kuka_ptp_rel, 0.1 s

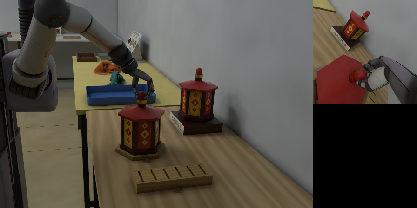R joints 159 29 34 126 -84 -39 73, 449 -61 224, 0 0 -100, 99 14 0, 20, tips 9 21 104, 18 55 106, 3 53 105, -11 48 102. Torso joints 731. Base. Camera 343 -1185 564, 13 94 -31, 99 -13 4

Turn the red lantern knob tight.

PTP_REL {A1 0.08, A2 -1.82, A3 0.39, A4 -0.46, A5 0.90, A6 -2.01, A7 4.17}
GRIP(4.9)
